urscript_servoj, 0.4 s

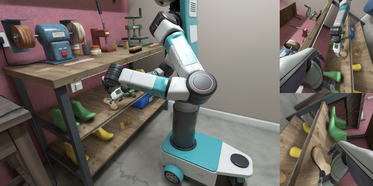R joints 34 2 -70 83 -17 -56 6, 486 158 511, 51 -27 -82, 47 88 0, 32, tips 15 13 111, 15 84 112, 6 36 84, -9 31 76, -18 32 67. L joints -39 25 51 132 95 -61 -80, 304 377 709, 48 3 -88, -57 77 -28, 38, tips 15 -9 115, 15 -87 116, 6 -36 87, -9 -31 78, -18 -33 70. Torso joints 226. Camera -234 876 1021, 51 -76 -41, -84 -54 -6
servoj([0.5926, 0.0310, -1.2183, 1.4483, -0.2922, -0.9852, 0.1119]) # right
rq_move(167) # right
set_thumb([0.015, 0.013, 0.111]) # right
set_index([0.015, 0.084, 0.112]) # right
set_middle([0.006, 0.036, 0.084]) # right
set_ring([-0.009, 0.031, 0.076]) # right
set_little([-0.018, 0.032, 0.067]) # right
servoj([-0.6738, 0.4443, 0.8865, 2.3052, 1.6542, -1.0623, -1.3959]) # left
rq_move(151) # left
set_thumb([0.015, -0.009, 0.115]) # left
set_index([0.015, -0.087, 0.116]) # left
set_middle([0.006, -0.036, 0.087]) # left
set_ring([-0.009, -0.031, 0.078]) # left
set_little([-0.018, -0.033, 0.070]) # left
set_torso([0.226])

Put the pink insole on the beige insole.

servoj([0.5001, 0.0568, -1.2529, 1.6338, -0.3689, -1.1245, 0.1077]) # right
rq_move(153) # right
set_thumb([0.015, 0.009, 0.115]) # right
set_index([0.015, 0.086, 0.116]) # right
set_middle([0.006, 0.036, 0.086]) # right
set_ring([-0.009, 0.031, 0.077]) # right
set_little([-0.018, 0.032, 0.071]) # right
set_thumb([0.015, -0.008, 0.115]) # left
